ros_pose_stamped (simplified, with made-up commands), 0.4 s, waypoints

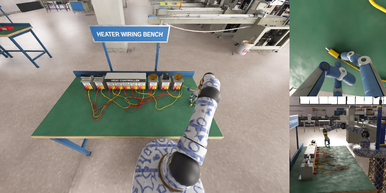R 549 -281 21, -22 19 -96, 70 -65 -29, 26, tips 0 28 102, 15 9 146, -15 9 147. Base. Head 0 49. Camera 18 151 712, 66 0 -75, 0 -100 0
pose: {position: {x: 0.5488, y: -0.2809, z: 0.0210}, orientation: {x: -0.906, y: -0.396, z: 0.062, w: 0.134}}
gripper: {position: 0.0261}
thumb: {thumb_x: 0.0000, thumb_y: 0.0281, thumb_z: 0.1022}
index: {index_x: 0.0151, index_y: 0.0088, index_z: 0.1461}
middle: {middle_x: -0.0153, middle_y: 0.0089, middle_z: 0.1466}
base: {forward: 0.0000, left: 0.0000, turn_left: 0.000}
head: {pan: 0.000, tilt: 0.851}

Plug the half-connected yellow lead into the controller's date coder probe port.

pose: {position: {x: 0.5488, y: -0.2809, z: 0.0123}, orientation: {x: -0.906, y: -0.397, z: 0.064, w: 0.135}}
gripper: {position: 0.0259}
thumb: {thumb_x: 0.0000, thumb_y: 0.0279, thumb_z: 0.1014}
index: {index_x: 0.0142, index_y: 0.0092, index_z: 0.1475}
middle: {middle_x: -0.0148, middle_y: 0.0104, middle_z: 0.1473}
